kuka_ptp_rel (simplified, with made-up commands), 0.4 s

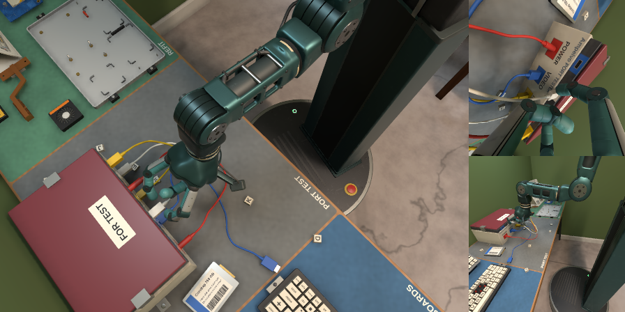R joints -12 1 97 0 -91 1, 497 87 907, 72 14 -68, 67 13 73, 38, tips 0 29 107, 22 13 147, -23 14 148. Torso joints 823. Base. Camera 444 300 1594, -15 -31 -94, -87 50 -3

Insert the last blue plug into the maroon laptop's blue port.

GRIP(40.3)
SET_index({index_x -1.5, index_y -0.9, index_z 6.0})
SET_middle({middle_x 2.4, middle_y -1.5, middle_z 4.8})
